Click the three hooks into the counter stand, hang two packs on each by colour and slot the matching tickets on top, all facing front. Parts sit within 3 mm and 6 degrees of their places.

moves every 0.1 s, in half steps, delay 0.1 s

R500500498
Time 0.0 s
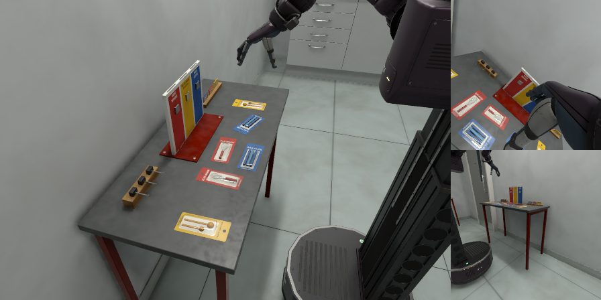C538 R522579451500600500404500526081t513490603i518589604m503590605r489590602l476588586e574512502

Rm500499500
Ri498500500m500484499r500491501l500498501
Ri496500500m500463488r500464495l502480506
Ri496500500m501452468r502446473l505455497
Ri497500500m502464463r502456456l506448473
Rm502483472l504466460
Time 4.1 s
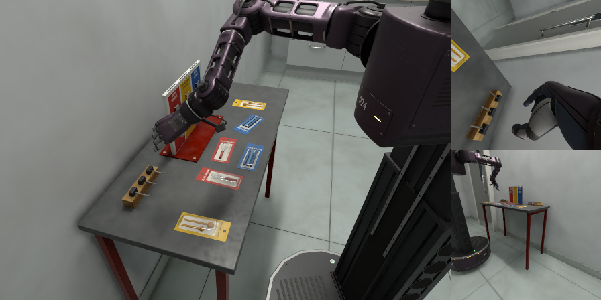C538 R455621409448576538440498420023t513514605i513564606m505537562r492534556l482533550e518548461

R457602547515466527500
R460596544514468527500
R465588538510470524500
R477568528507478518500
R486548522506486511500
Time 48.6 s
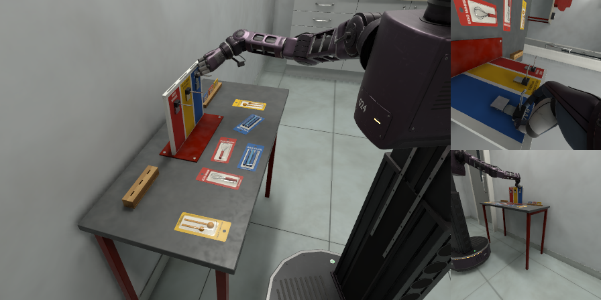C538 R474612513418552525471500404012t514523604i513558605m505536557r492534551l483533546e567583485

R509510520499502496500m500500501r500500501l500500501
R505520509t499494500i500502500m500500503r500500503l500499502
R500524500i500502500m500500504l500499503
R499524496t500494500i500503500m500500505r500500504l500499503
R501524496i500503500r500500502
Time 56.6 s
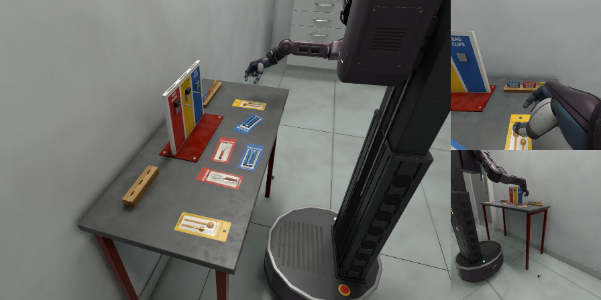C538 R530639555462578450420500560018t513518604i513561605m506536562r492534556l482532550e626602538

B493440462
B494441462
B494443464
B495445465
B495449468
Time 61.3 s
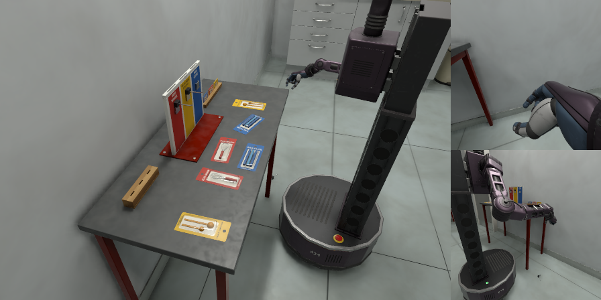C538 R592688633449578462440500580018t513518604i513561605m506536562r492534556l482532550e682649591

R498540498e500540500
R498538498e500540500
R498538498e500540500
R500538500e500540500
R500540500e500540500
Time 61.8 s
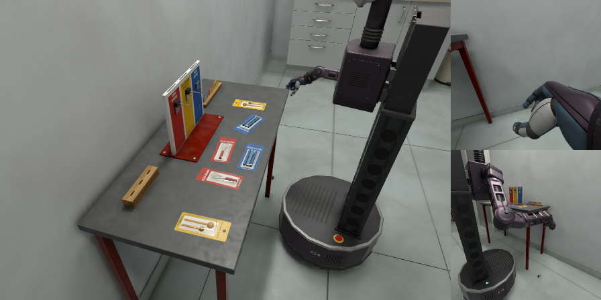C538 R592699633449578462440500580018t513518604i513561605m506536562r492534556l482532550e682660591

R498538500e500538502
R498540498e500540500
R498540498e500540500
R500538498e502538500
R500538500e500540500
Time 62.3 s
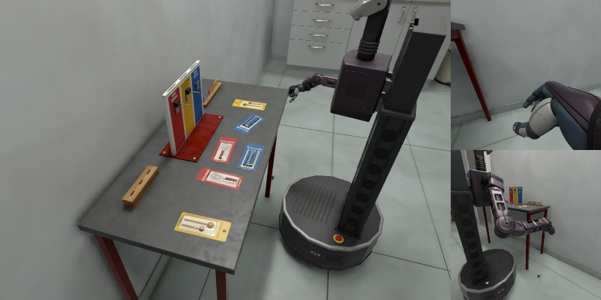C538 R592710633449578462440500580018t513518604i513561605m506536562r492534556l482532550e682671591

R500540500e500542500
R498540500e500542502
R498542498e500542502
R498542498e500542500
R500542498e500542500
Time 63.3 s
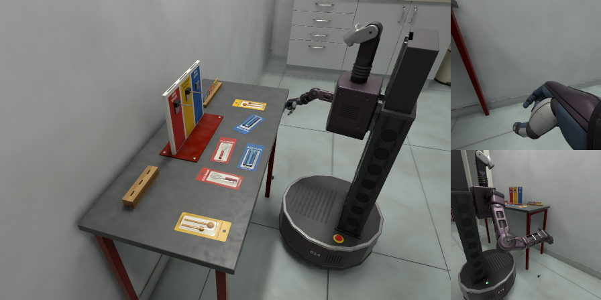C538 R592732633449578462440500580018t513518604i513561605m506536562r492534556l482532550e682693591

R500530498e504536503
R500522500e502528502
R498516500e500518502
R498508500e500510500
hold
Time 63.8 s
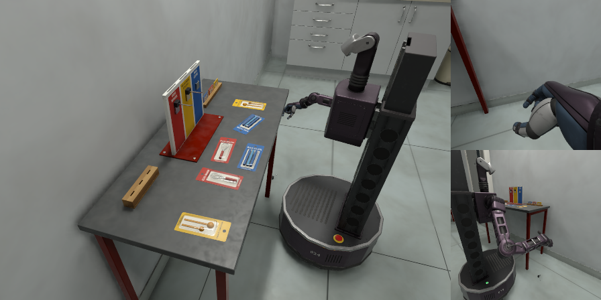C538 R592738633449578462440500580018t513518604i513561605m506536562r492534556l482532550e682701592

hold
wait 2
R498502498
R498506498
R500516500e500514500
R500524500e500526500
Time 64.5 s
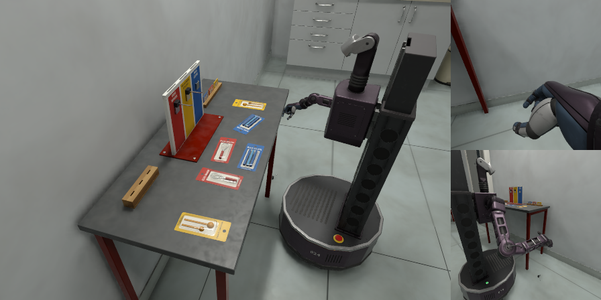C538 R592739633449578462440500580018t513518604i513561605m506536562r492534556l482532550e682702592

R500532500e502536500
R498540498e500540500
R498548498e498544500
R500554500e496546497
R500548500e498544500
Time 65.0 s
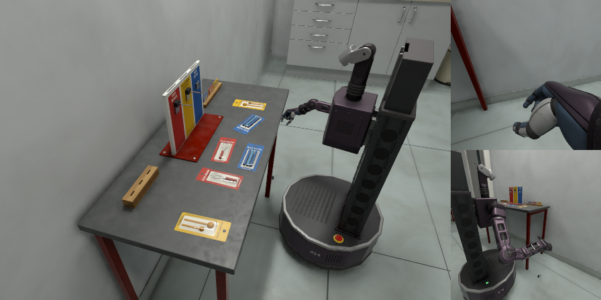C538 R592750633449578462440500580018t513518604i513561605m506536562r492534556l482532550e682711591

R500544500e500544500
R498542500e500542500
R498540498e500542500
R500540498e500540500
R500538500e500540500
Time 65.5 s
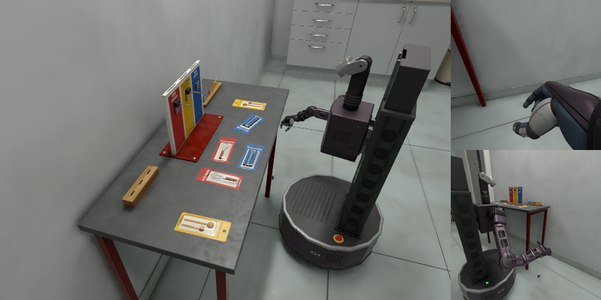C538 R592762633449578462440500580018t513518604i513561605m506536562r492534556l482532550e682723591

R500538500e500540502
R498540500e500542500
R500542500e500542500
R500542500e500542500
R500542500e500542500
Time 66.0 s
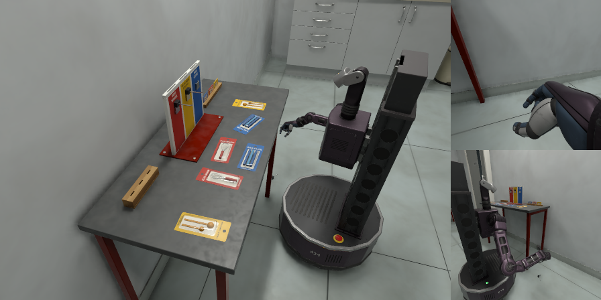C538 R592773633449578462440500580018t513518604i513561605m506536562r492534556l482532550e682734591

R498542498e500542500
R498540498e500542500
R500542500e500542500
R500540500e500542500
R500542500e500542500
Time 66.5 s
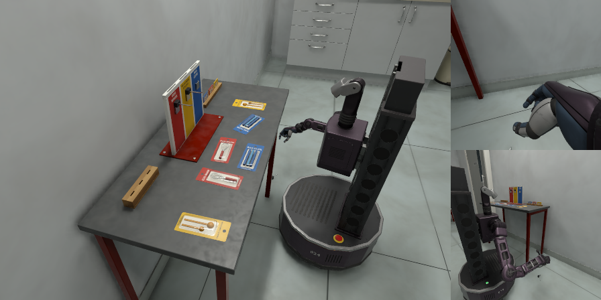C538 R592784633449578462440500580018t513518604i513561605m506536562r492534556l482532550e682745591

R500540500e500542500
R500540500e500540500
R498540498e500540500
R498540498e500540500
R500540500e500542500
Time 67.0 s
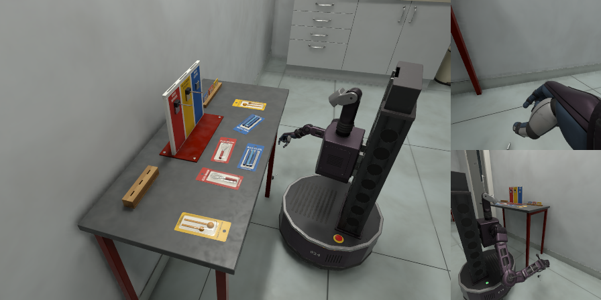C538 R592795633449578462440500580018t513518604i513561605m506536562r492534556l482532550e682756591

R500540500e500542500
R500542500e500542500
R500538500e500540500
R500532500e502538502
R498524498e504532503
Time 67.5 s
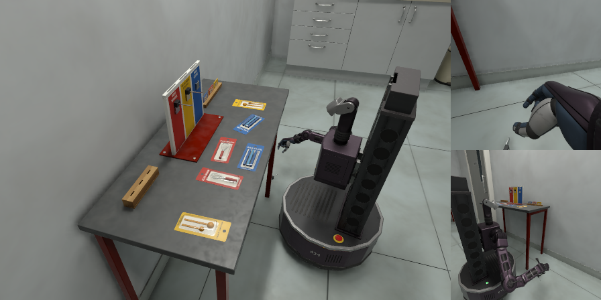C538 R592806633449578462440500580018t513518604i513561605m506536562r492534556l482532550e682767591

R498516498e502522502
R500506500
hold
hold
hold
R496524497
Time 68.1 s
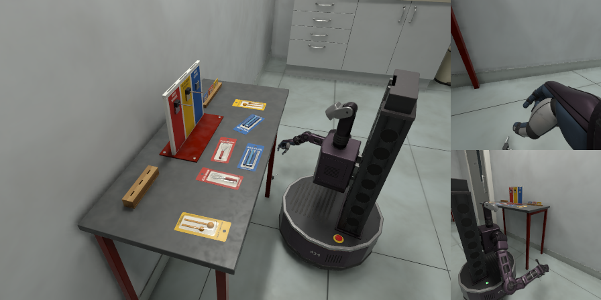C538 R592808633449578462440500580018t513518604i513561605m506536562r492534556l482532550e683772592

R495550495
R493574493
R494590491
R492598488
R492600488
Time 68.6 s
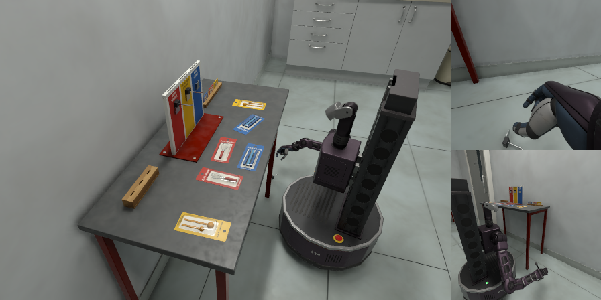C538 R590823632449577462440500580018t513518604i513561605m506536562r492534556l482532550e678777589

R494590491
R495576493
R495556495
R497540495
R498522498
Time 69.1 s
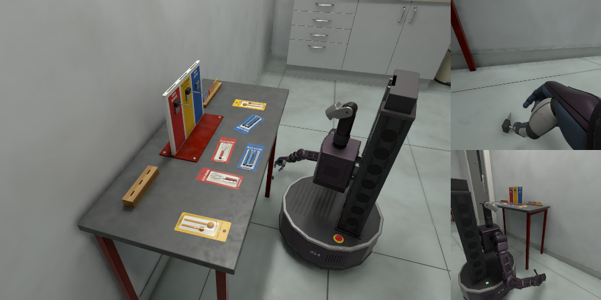C538 R589845629449577462440500580018t513518604i513561605m506536562r492534556l482532550e668785584

hold
hold
hold
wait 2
R502500502
hold
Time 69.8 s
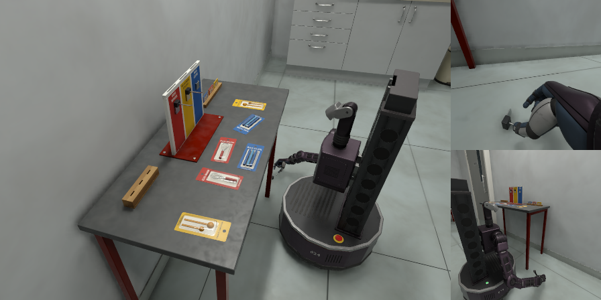C538 R588847629449578462440500580018t513518604i513561605m506536562r492534556l482532550e666786583

hold
hold
R491514494
R480530486500498500500
R475538481
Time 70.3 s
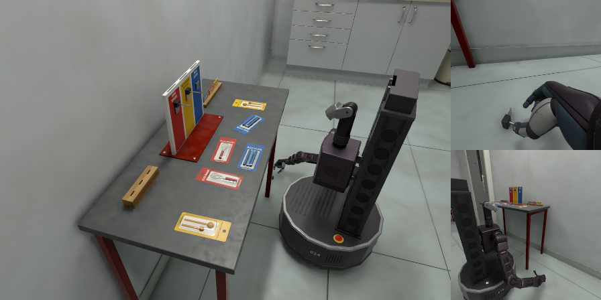C538 R587850629449578462440500580018t513518604i513561605m506536562r492534556l482532550e665786583

R477538482500498498500
R480530486
R485522491
R488518490
R489516492
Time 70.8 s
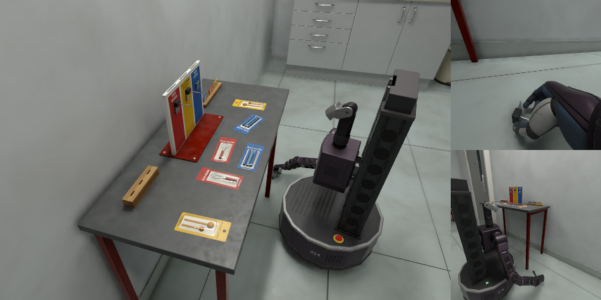C538 R582858625450578462439500579018t513518604i513561605m506536562r492534556l482532550e656789581

R493510495
hold
hold
Rt500505500i500496500
hold
Rt500505500i500496500
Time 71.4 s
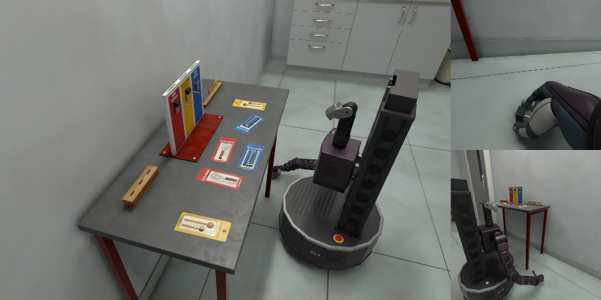C538 R581859624450578462439500579017t513518604i513560605m506536562r492534556l482532550e653790580

Rt500504500i500496500
Rt500504500i500496500
Rt500504500i500496500
Rt500504500i500496500
Rt499500500i500499500
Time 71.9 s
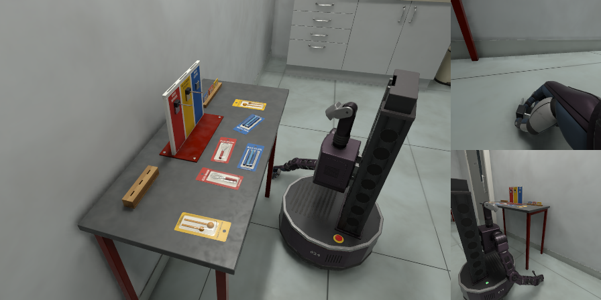C538 R581859624450578462439500579007t513525605i513554605m506536562r492534556l482532550e653790580

Rt500506498i501494498m500500499r500500499l500500499
Rt501513496i502487496m500500497r500500497l501500498
Rt502518494i503483494
Rm500500497l501500498
Rt502518494i502484494m500500497r500500498l501500498
Rr500500498
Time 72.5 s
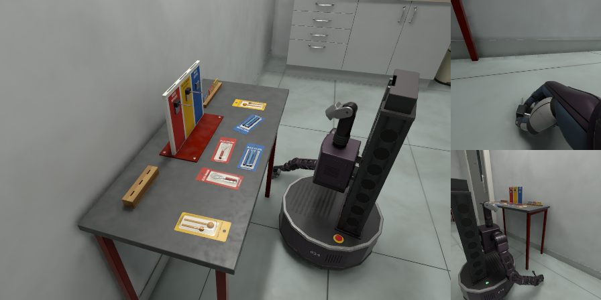C538 R581859624450578462439500579005t513527604i514552605m506536559r492534553l483533548e653790580

Rm500500497r500500498l500500498
Rr500500498l500500498
hold
R500496500m500500498r500500498l500500498
R502484500
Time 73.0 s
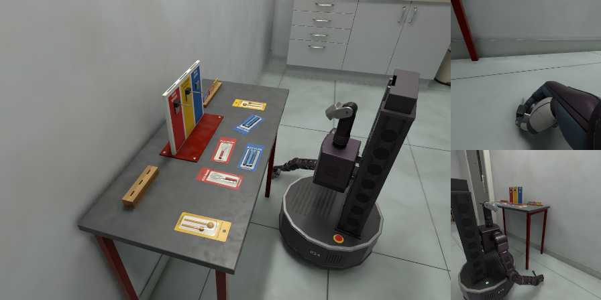C538 R581859624450578462439500579005t513527604i513552605m506536556r492534550l483533545e653790580

R502466500
R500440500m500501498r500501498l500501499
R498418498
R500400498
R500394498
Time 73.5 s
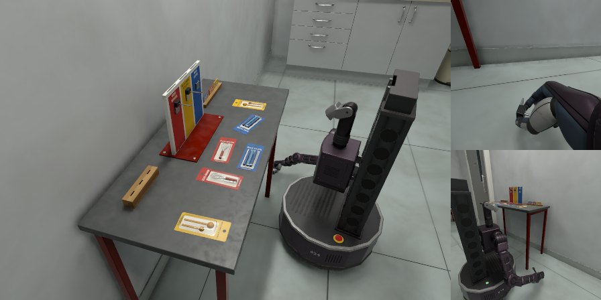C538 R581845624451578462439500579005t513527604i513552605m506537553r492534548l482533543e663787583

R500390500r499501499l500501500
R498396500
R498414500
R498438500
R500468500
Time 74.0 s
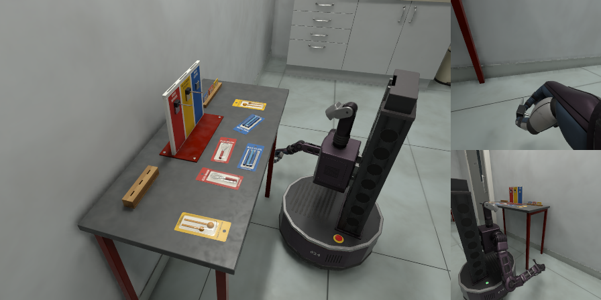C538 R581819624451578462439500579005t513527604i513552605m506538553r491535547l482534543e674781586

hold
hold
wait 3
R498500500
hold
hold
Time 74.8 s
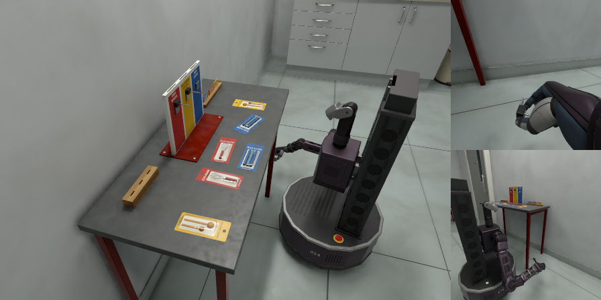C538 R581817624450578462439500579005t513527604i513552605m506538553r491535547l482534543e675780587

hold
R500498498
R500494498e497498495
R500486500e497490495
R498480500e498480500
R500474500e500474500
R500468500e500468500
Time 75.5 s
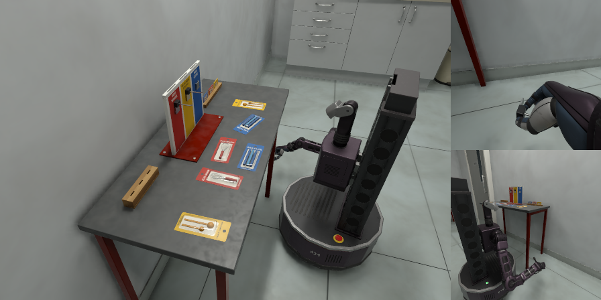C538 R581814624450578462439500579005t513527604i513552605m506538553r491535547l482534543e674778587

R500462500e500462500
R500456500e500458500
R500450500e502456502
R498450498e502456502
R498452498e502458500
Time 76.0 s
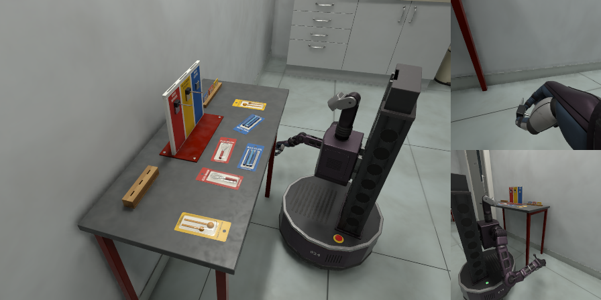C538 R581804624450578462439500579005t513527604i513552605m506538553r491535547l482534543e674768587

R500458500e500458500
R500458500e500458500
R500456500e500458500
R500460500e500458500
R500460500e500458500
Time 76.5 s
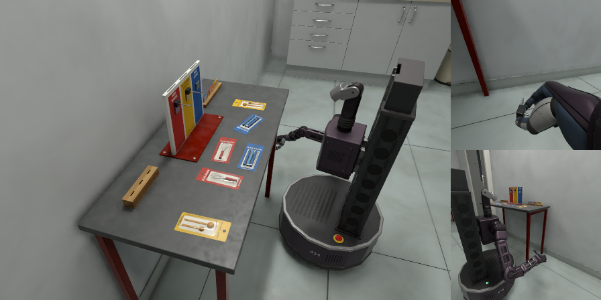C538 R581792624450578462439500579005t513527604i513552605m506538553r491535547l482534543e674756587

R498456498e500458500
R498458498e500458500
R500458500e500458500
R500458500e500458500
R500458500e500458500
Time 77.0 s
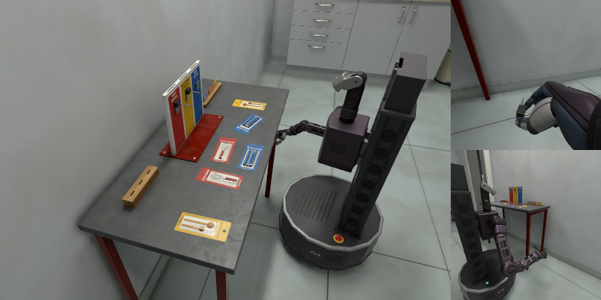C538 R581781624450578462439500579005t513527604i513552605m506538553r491535547l482534543e674745587

R500456500e500456500
R500456500e500456500
R498456498e500456500
R498456498e500456500
R500458500e500458500
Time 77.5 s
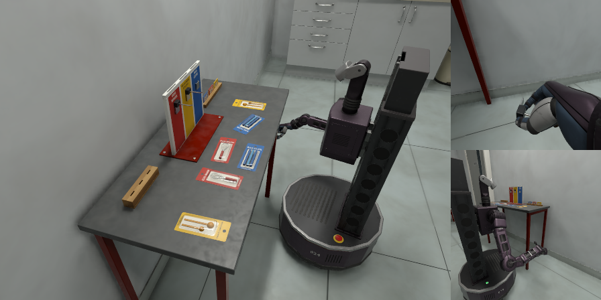C538 R581769624450578462439500579005t513527604i513552605m506538553r491535547l482534543e674734587

R500458500e500458500
R500456500e500458500
R498456498e500456500
R498456498e500456500
R500458500e500456500
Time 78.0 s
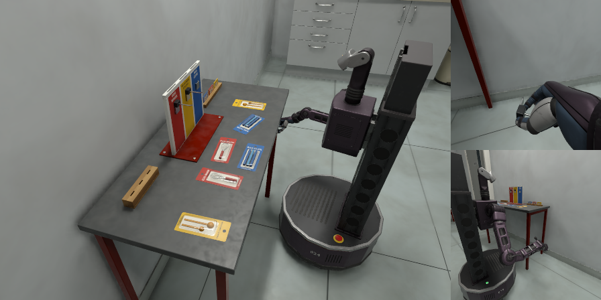C538 R581758624450578462439500579005t513527604i513552605m506538553r491535547l482534543e674722587

R500456500e500456500
R500456500e500456500
R498454500e500456500
R498456498e500456502
R500456498e502456500
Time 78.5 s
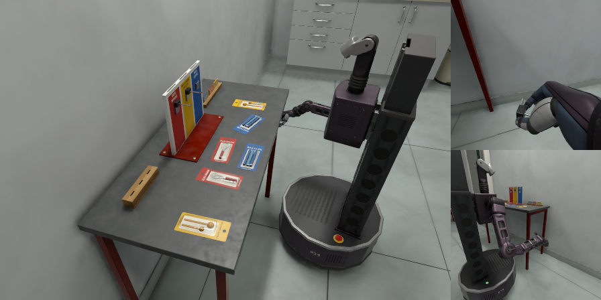C538 R581746624450578462439500579005t513527604i513552605m506538553r491535547l482534543e674711587

R500458500e502456500
R500456500e500458500
R498456500e500458500
R498458498e500458500
R498456498e500456500
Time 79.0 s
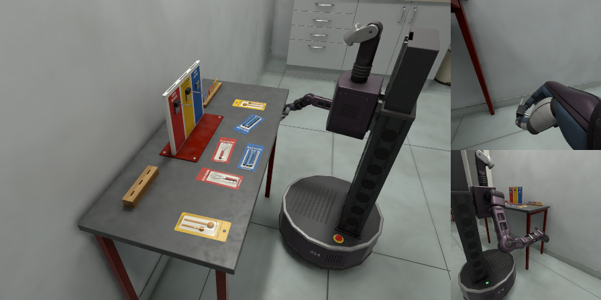C538 R581734624450578462439500579005t513527604i513552605m506538553r491535547l482534543e674699587

R500458498e500456500
R500456500e500456500
R500458500e500458500
R498460500e500458500
R498468498e498460498
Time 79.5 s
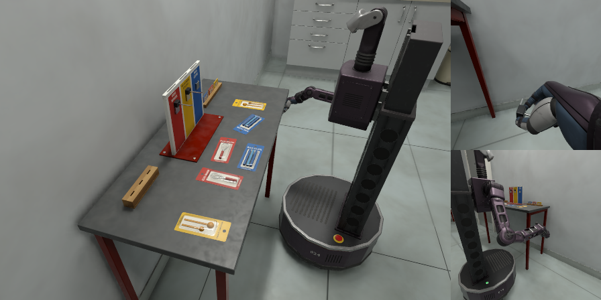C538 R581723624450578462439500579005t513527604i513552605m506538553r491535547l482534543e674688587

R500476498e498468498
R500482500e500478500
R500488500e500488502
hold
hold
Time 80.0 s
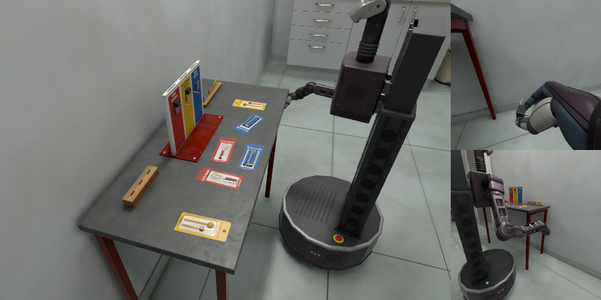C538 R581717624450578462439500579005t513527604i513552605m506538553r491535547l482534543e674680587

hold
R498496500
R498490500e500490502
R500480498e502480500
R500472498e502472500
R498464498e500464500
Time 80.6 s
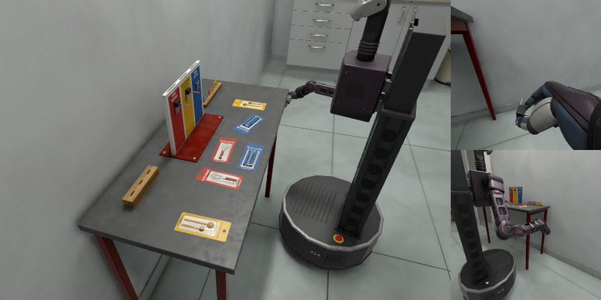C538 R581715624450578462439500579005t513527604i513552605m506538553r491535547l482534543e674678587

R498456500e500458500
R498448500e502456502
R500448498e504456503
R500454498e502456500
R498456498e500456500
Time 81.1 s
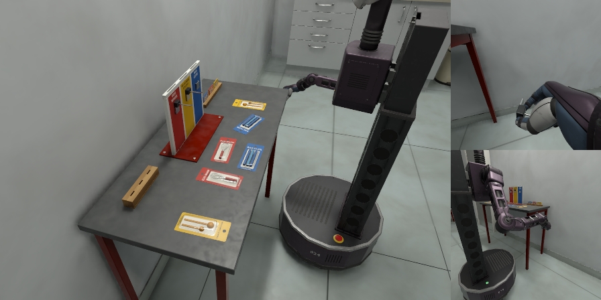C538 R581703624450578462439500579005t513527604i513552605m506538553r491535547l482534543e674668587

R498454500e500456500
R498456500e500456500
R500456500e500456500
R500454498e502456500
R498456498e502456500
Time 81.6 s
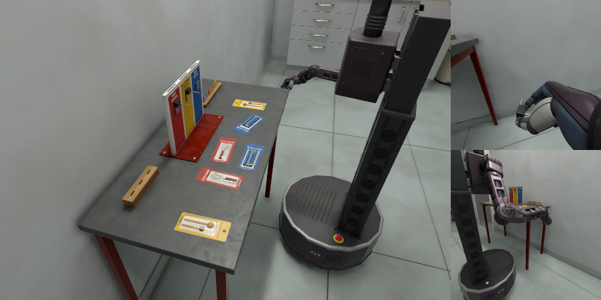C538 R581692624450578462439500579005t513527604i513552605m506538553r491535547l482534543e674656587

R498458498e500456502
R498458500e500456500
R500456500e500456500
R500454498e500456500
R498456498e500456500
